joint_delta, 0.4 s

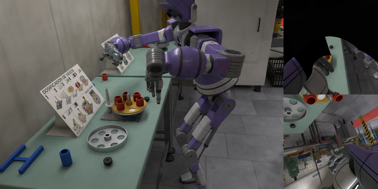R joints 98 33 -74 92 -24 43 -26, 518 104 365, 35 87 35, -71 49 -51, 52, tips 15 13 124, 24 80 126, 7 79 125, -10 40 66. L joints 117 96 -82 98 128 -96 -82, 330 419 262, 0 0 -100, 0 100 0, 51, tips 15 -14 125, 24 -80 125, 6 -80 126, -10 -40 66. Torso joints 440. Base. Camera 476 1312 713, -8 -90 -43, -99 13 -8

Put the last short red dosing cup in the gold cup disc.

R421590552471836356679501t500500500i500500500r500500499 L500500500500500500500501t500500500i500500500r500500500 B500500500
